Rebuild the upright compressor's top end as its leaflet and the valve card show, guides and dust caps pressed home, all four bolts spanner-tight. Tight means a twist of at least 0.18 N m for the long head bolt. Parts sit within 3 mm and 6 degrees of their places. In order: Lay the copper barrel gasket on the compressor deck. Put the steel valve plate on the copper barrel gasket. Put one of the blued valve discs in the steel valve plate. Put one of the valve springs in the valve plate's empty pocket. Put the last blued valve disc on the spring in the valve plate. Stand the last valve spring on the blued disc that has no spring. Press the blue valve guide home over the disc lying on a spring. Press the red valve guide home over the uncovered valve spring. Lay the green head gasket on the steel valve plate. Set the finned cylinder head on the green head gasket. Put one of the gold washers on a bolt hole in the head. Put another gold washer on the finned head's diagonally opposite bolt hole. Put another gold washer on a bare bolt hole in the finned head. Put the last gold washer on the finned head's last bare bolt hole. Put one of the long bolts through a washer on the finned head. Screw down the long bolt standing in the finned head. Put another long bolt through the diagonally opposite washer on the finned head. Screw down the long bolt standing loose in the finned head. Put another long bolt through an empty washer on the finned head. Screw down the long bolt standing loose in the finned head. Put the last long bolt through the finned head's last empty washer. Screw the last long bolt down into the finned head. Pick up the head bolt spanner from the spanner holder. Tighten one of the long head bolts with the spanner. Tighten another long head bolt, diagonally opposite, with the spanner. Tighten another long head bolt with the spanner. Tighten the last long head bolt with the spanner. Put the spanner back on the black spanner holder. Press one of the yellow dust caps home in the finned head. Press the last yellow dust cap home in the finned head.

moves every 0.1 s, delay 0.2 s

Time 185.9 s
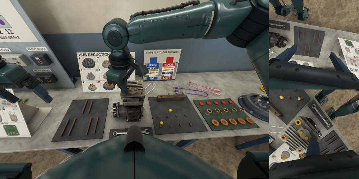C545 R488570317500600501440501420000e561504307 L410562299500600500400500500110e365535245 E500546

R498504499500558500500
R498504499500559500500
R498504499500559501500e494486492
R498504500500559501500e493484490
R498504500500559500500e492484490
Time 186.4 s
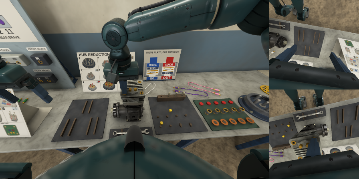C545 R488570317500600500401500512000e559497303 L410562298500600500400500500110e365535245 E500546

R499504500500559500500e491484489
R499504500500558500500e490484488
R499504501500555500500e489485488
R499504501500536500500
hold
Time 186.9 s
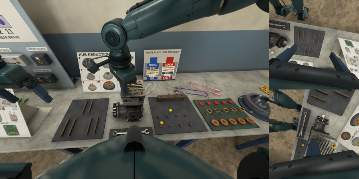C545 R488570316500600500459500591000e555488297 L410562298500600500400500500110e365535245 E500546

hold
R500504501500501500500
hold
R500500501
R500497501500497500500
R500497501500477500500
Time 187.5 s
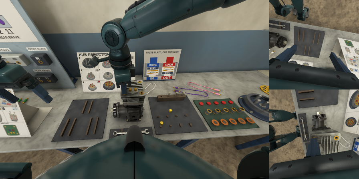C545 R488570316500600500480500598000e554487296 L410562299500600500400500500110e365535245 E500546

R500498500500456500500e508512510
R500500500500445501500
R500500500500443501500e509516512
R500500500500443500500
R499500500500443500500
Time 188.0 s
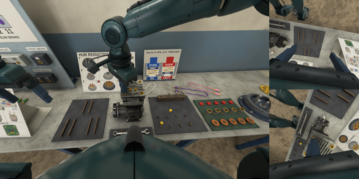C545 R488569316499600500419499559000e558493301 L410562298500600500400500500110e365535244 E500546

R499501500500442500500e505516509
R500500500500442500500
R500500499500443500500
R500500500500443500500e503514507
R500501500500442500500
